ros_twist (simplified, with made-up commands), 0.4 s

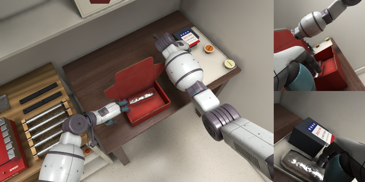R 785 -459 784, 0 -4 -100, 0 -100 4, 45, tips 22 24 153, 30 89 155, 5 90 154. L 619 16 837, 4 -36 -93, -14 92 -36, 62, tips 21 -17 153, 30 -99 155, 6 -100 154. Base. Camera 263 86 1754, 42 -20 -89, -51 -86 -5

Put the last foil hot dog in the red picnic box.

right_twist: {linear: {x: -0.005, y: 0.002, z: 0.045}, angular: {x: 0.00, y: 0.00, z: 0.00}}
right_gripper: {position: 0.029}
right_thumb: {thumb_x: 0.002, thumb_y: 0.018, thumb_z: -0.004}
right_index: {index_x: 0.000, index_y: -0.011, index_z: -0.003}
right_middle: {middle_x: 0.002, middle_y: -0.009, middle_z: -0.001}
left_twist: {linear: {x: 0.000, y: 0.000, z: 0.000}, angular: {x: 0.00, y: 0.00, z: 0.00}}
left_gripper: {position: 0.063}
left_thumb: {thumb_x: 0.000, thumb_y: 0.000, thumb_z: 0.000}
left_index: {index_x: 0.000, index_y: 0.000, index_z: 0.000}
left_middle: {middle_x: 0.000, middle_y: 0.000, middle_z: 0.000}
cmd_vel: {linear: {x: 0.000, y: 0.000}, angular: {z: 0.000}}
